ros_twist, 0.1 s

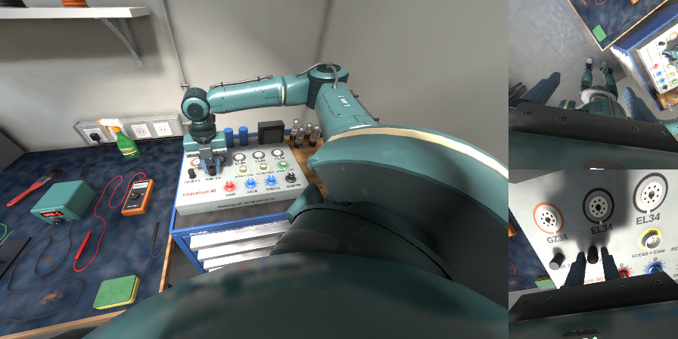R 439 -270 83, 0 0 -100, -62 -79 0, 27. L 360 142 490, 0 0 -100, 0 -100 0, 110. Base. Head -49 44. Camera 83 -62 461, 46 -54 -70, -76 -65 0

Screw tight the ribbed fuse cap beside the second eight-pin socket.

right_twist: {linear: {x: 0.000, y: 0.000, z: 0.000}, angular: {x: 0.00, y: 0.00, z: 2.07}}
right_gripper: {position: 0.027}
left_twist: {linear: {x: 0.000, y: 0.000, z: 0.000}, angular: {x: 0.00, y: 0.00, z: 0.00}}
left_gripper: {position: 0.110}
cmd_vel: {linear: {x: 0.000, y: 0.000}, angular: {z: 0.00}}
head: {pan: 0.00, tilt: 0.00}
